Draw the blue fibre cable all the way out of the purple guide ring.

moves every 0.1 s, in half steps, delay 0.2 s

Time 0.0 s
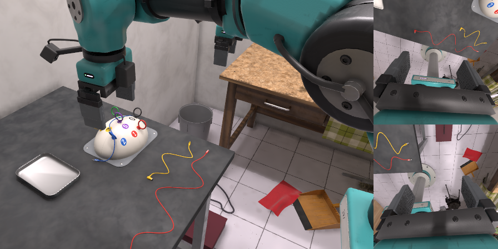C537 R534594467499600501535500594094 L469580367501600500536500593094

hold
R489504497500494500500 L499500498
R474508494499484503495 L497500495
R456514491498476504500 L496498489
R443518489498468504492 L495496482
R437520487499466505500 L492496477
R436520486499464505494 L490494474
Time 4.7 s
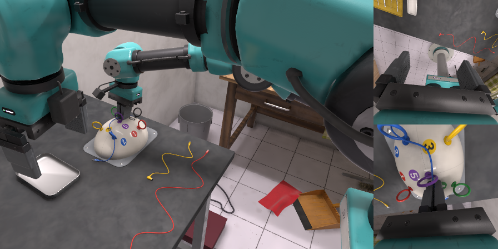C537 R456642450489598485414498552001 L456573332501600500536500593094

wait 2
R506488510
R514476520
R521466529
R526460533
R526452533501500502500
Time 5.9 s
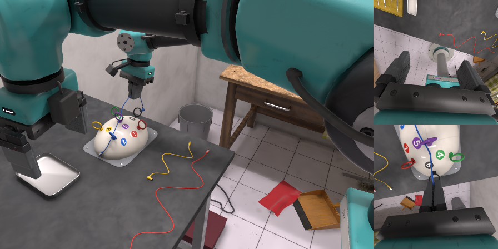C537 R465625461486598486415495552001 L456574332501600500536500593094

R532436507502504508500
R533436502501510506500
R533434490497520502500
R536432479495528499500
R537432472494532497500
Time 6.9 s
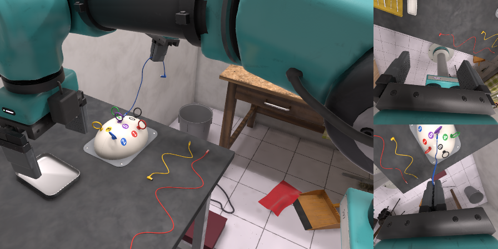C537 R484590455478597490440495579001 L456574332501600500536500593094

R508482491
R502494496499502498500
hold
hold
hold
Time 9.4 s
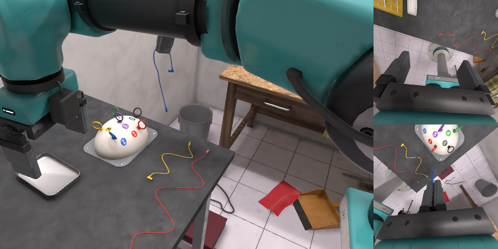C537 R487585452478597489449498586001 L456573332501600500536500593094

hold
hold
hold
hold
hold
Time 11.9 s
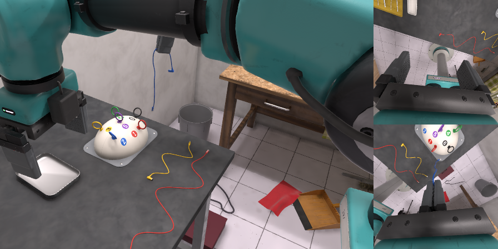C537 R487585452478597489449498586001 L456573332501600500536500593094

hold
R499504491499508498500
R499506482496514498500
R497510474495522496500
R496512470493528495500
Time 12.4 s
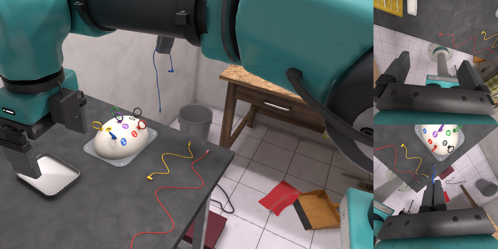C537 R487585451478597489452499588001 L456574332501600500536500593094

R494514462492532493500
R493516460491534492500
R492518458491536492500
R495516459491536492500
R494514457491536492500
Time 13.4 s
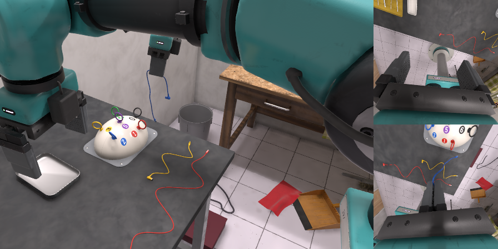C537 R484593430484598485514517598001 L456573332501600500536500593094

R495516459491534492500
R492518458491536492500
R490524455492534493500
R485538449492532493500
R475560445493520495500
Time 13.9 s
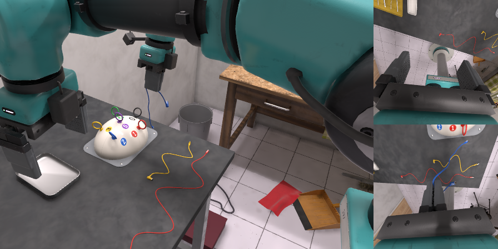C537 R482598419485597482547523585001 L456573332501600500536500593094

R466580445496510498500
R463590447
R460592447
R461590448
R463588447
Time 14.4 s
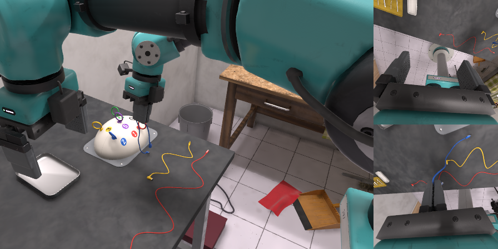C537 R473618404486597480558524577001 L456574332501600500536500593094

R460584447
R457586442502500499500
R456584440503500498500
R458580443504500500500
R462574450504500500500
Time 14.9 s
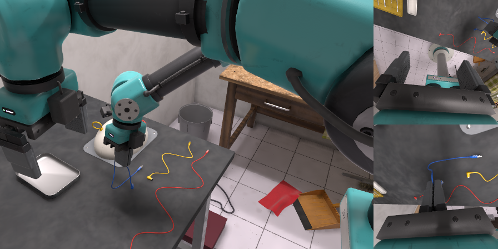C537 R462641389487597481559523578001 L456574332500600500536500593094

R468562456
R477544467502500499500
R485530478
R493514492502500499500
hold
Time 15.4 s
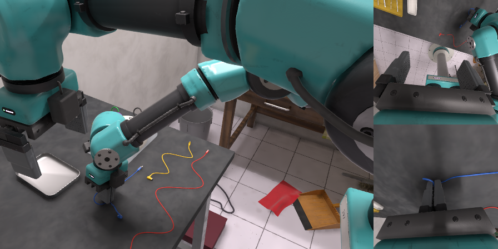C537 R453658377488598484559520578001 L456574332501600500536500593094

hold
hold
hold
hold
R500498500500500500522
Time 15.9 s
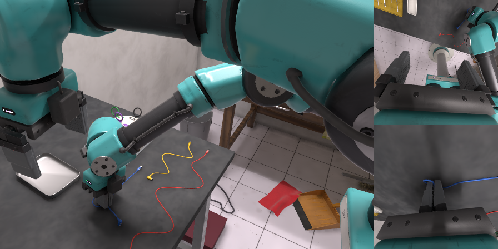C537 R453659377488598484559520578001 L456573332501600500536500593094

R500496500500500500527
R500488500
R502476503500500500524
R504460507
R509448508500500500522
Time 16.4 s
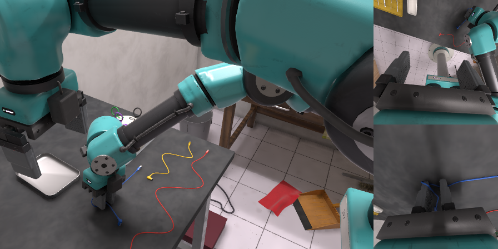C537 R453657377488598484559520578028 L456574332501600500536500593094

R523436517
R538430529500500500525
R547434538
R552440539500500500523
R554444538
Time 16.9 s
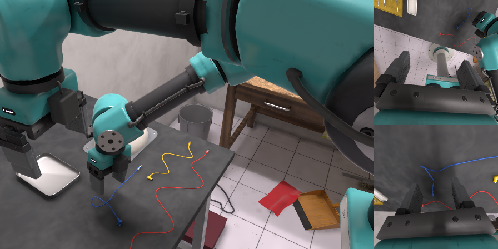C537 R459641382488598484559520578068 L456574332501600500536500593094

R550448536499500498513
R539460528
R528470521
R515484510
hold
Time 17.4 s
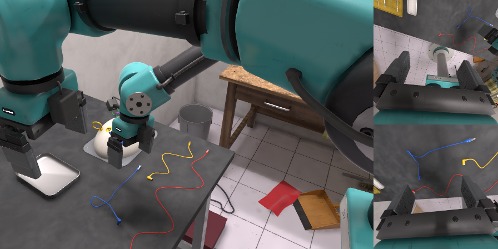C537 R472628391488598484559520578094 L456573332501600500536500593094

R500500500
hold
hold
hold
hold
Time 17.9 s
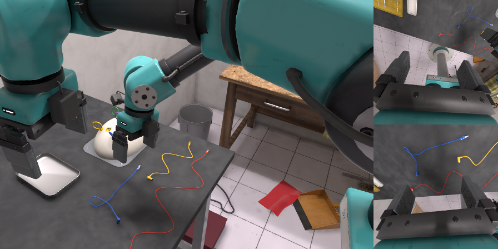C537 R473627392488598484559520578094 L456573332501600500536500593094

hold
hold
hold
hold
hold
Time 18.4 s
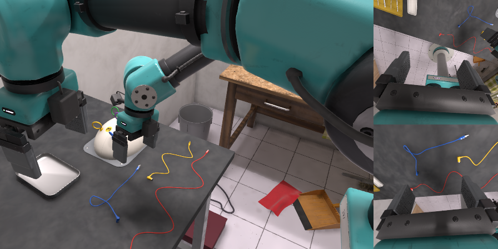C537 R473627392488598484559520578094 L456573332501600500536500593094

hold
hold
hold
hold
hold
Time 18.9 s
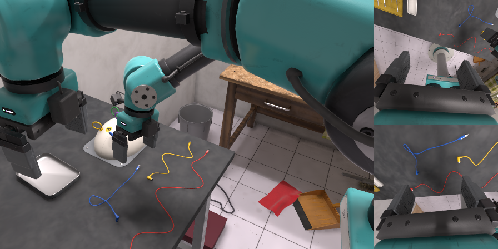C537 R473627392488598484559520578094 L456573332501600500536500593094

hold
hold
hold
hold
hold
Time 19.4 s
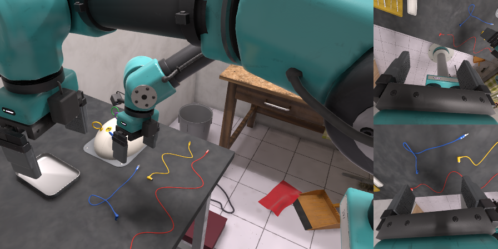C537 R473627392488598484559520578094 L456573332501600500536500593094

hold
hold
hold
hold
hold
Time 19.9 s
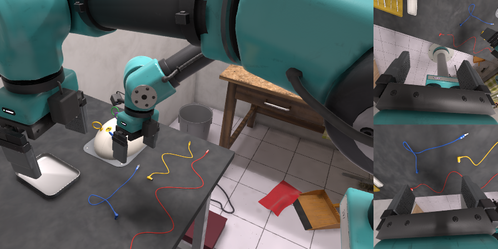C537 R473627392488598484559520578094 L456573332501600500536500593094

done
